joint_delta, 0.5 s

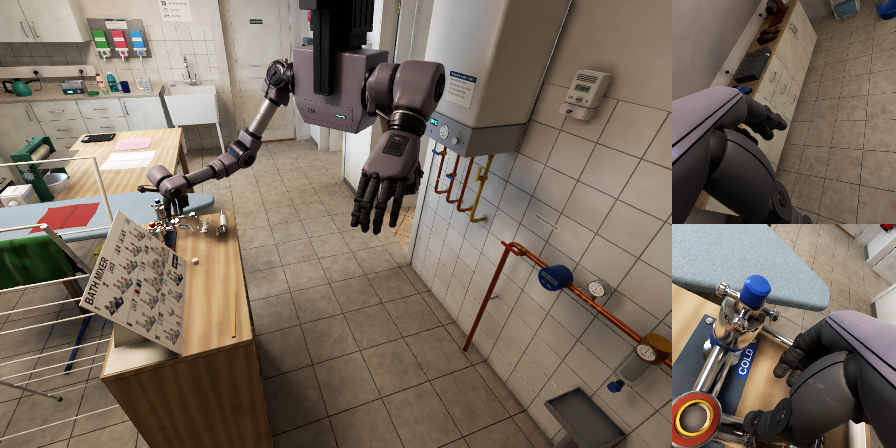R joints 22 21 65 -2 -106 131, 440 -522 94, 15 8 -99, -78 -61 -17, 41, tips 28 18 125, 23 74 126, 5 73 125, -11 40 66, -27 38 59. L joints 57 26 95 27 -115 3, 594 422 529, 0 0 -100, -100 0 0, 96, tips 15 12 123, 26 -105 124, 5 -106 125, -16 -106 122, -40 -102 103. Torso joints 764. Base. Camera 1061 608 831, -72 -41 -57, -51 86 3

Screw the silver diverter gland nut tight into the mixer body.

R503429474294595257502t479500499i501500500m500501500r500500499l500500500 L499500501500500500500t500500500 B499501501
